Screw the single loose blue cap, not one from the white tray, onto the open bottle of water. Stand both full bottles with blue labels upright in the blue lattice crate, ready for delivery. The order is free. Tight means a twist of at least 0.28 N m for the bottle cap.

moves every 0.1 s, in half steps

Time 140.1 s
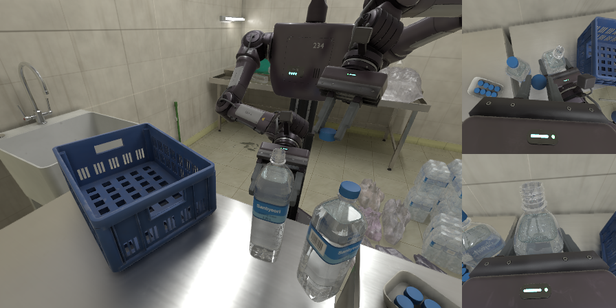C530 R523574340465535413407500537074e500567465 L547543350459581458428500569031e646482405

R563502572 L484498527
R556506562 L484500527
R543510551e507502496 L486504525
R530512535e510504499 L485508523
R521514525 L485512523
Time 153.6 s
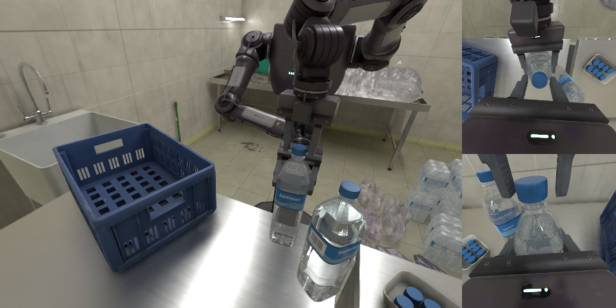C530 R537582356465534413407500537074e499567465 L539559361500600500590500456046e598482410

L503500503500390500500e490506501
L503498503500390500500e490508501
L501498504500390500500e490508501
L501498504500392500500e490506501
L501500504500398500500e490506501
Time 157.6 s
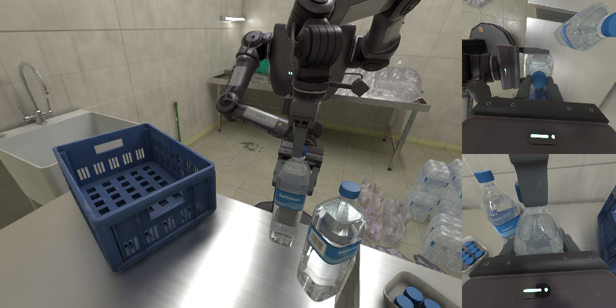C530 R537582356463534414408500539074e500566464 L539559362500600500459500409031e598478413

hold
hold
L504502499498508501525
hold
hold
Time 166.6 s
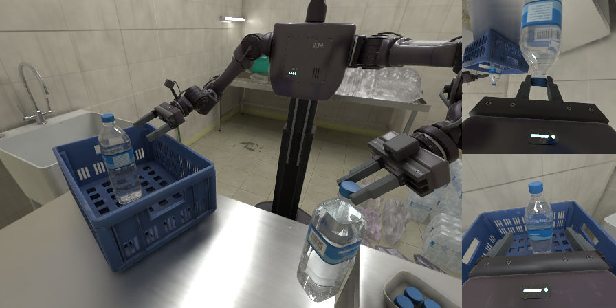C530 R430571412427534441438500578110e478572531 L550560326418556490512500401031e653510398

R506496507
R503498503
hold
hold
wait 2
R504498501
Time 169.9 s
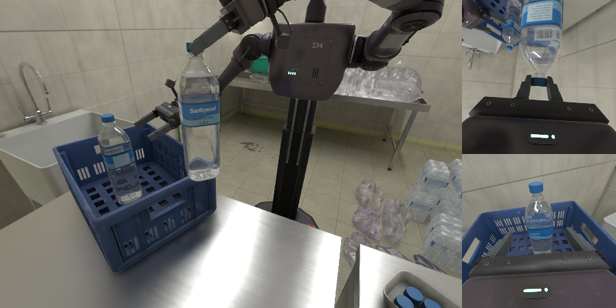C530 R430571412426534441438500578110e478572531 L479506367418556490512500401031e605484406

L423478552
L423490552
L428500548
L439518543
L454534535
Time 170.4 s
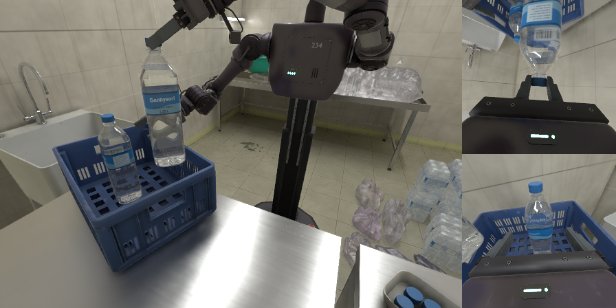C530 R430571412426534441438500578110e477571531 L456507380418556490512500401031e583485418

L469552525
L481566515
L494580510
L504588507
L508592506
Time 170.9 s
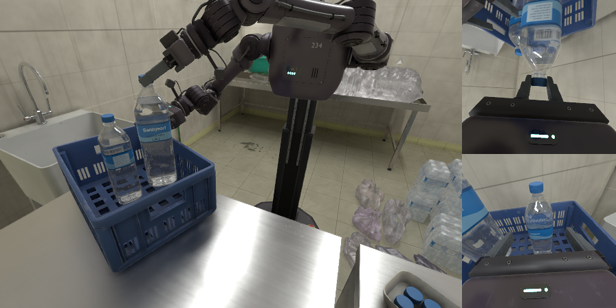C530 R430571412427534441438500578110e477571531 L449529383418556490513500401031e580496416

L509590504
L508580506
L507568504
L505552505
L507538504
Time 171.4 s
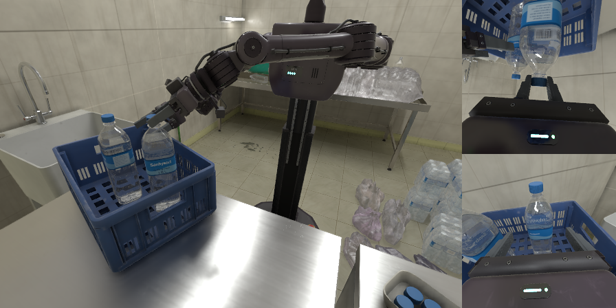C530 R430571412427534441438500578110e477571531 L450552383418556490513500401031e581507412

L508522506
L507510504
L507500504
L507498504
hold
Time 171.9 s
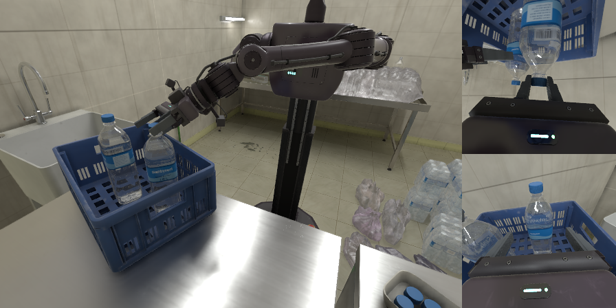C530 R431571412426534441438500578110e477571531 L450556383417555489512500401031e581510412

hold
L504504501500500500525
hold
hold
hold
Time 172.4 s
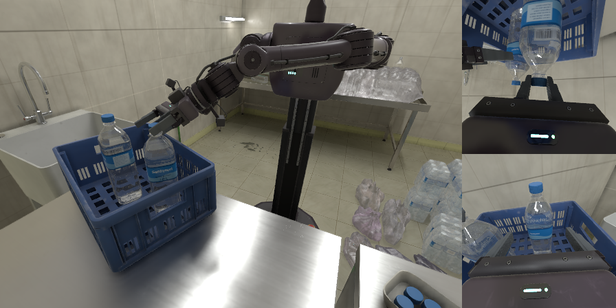C530 R431571412426534441438500578110e477572531 L450556384417555489512499401032e581510412

hold
hold
L507496504
L514490505
L524484506
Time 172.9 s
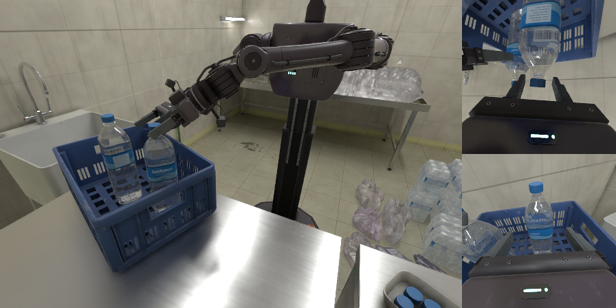C530 R430571412426534441438500578110e477572531 L450556383418556490512500401056e582510411

L539472506
L552462507e547466473
L560458507e555464473
L558460509
L543470507
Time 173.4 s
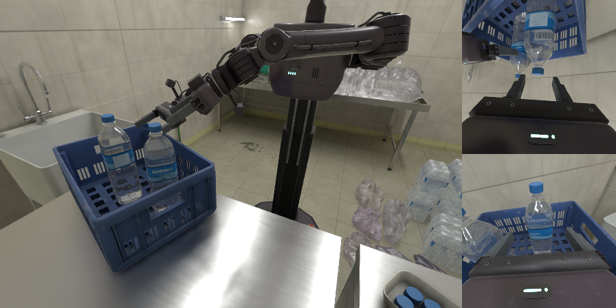C530 R431571412426534441438500578110e477572531 L463547385417555489513500401056e596502403

L526480505
L512492505
L505496503
hold
hold
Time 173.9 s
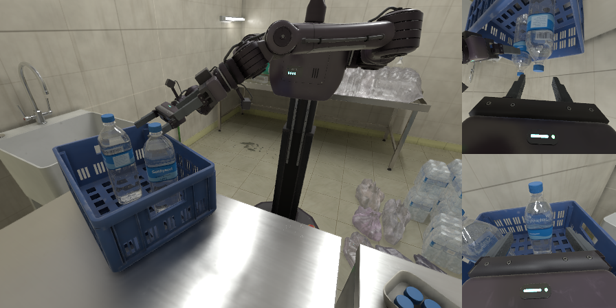C530 R430571412426534441438500578110e478572531 L466545386418556489513500401056e599500402

hold
hold
L504498501
L506498498
hold
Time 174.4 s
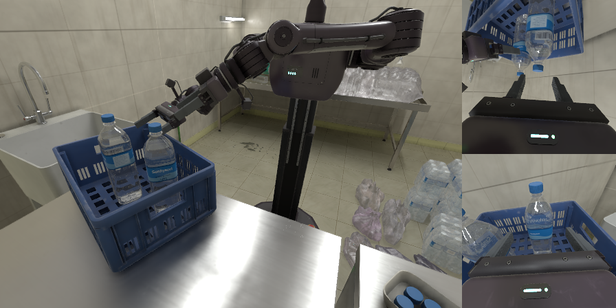C530 R430571412426534441438500578110e478572531 L467545385418556489513500401056e600500402

hold
hold
R506492509 L509494504
R511486518 L516488504
R519476532 L528480505
R525468545 L537472507
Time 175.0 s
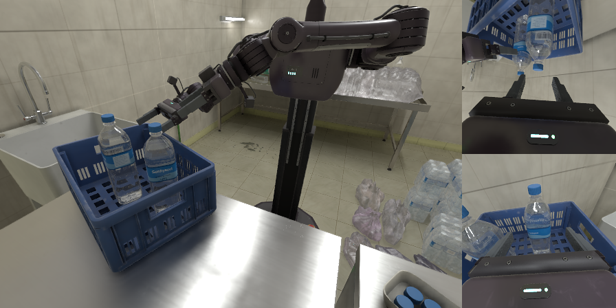C530 R432568416427534441438500578110e477571534 L469543386418556489512500401056e603499401

R530464550e509494535 L541470507
R527466547e512496530 L539472506
R520474534e510498520 L530478502
R512484522 L519488501
R505492511 L509496502
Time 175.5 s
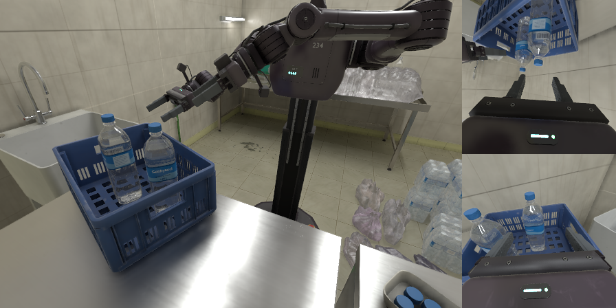C530 R438561426427534441438500578110e480569543 L478537387417555489513500401056e611495399

hold
hold
hold
hold
hold
R504498501
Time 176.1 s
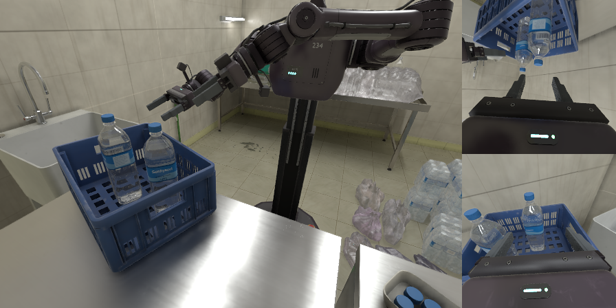C530 R438561426426534441438500578110e480569543 L478537387418556489512500401056e611495399

R506498500
hold
hold
hold
hold
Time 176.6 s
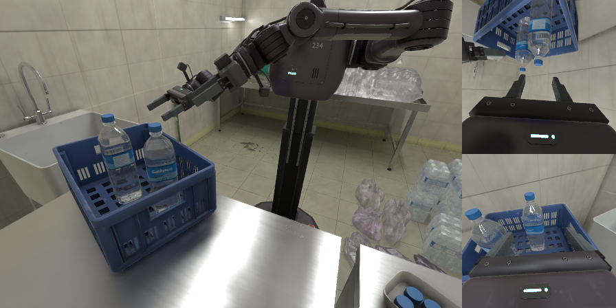C530 R438561426426534441438500578110e479568543 L478537387418556489512500401056e611495399

hold
hold
hold
hold
hold
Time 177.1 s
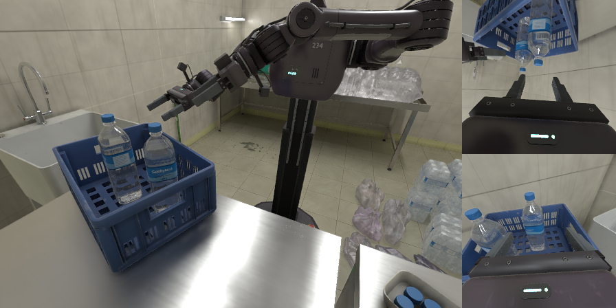C530 R438561426426534441438500578110e479568543 L478537387418556489512500401056e611495399

done
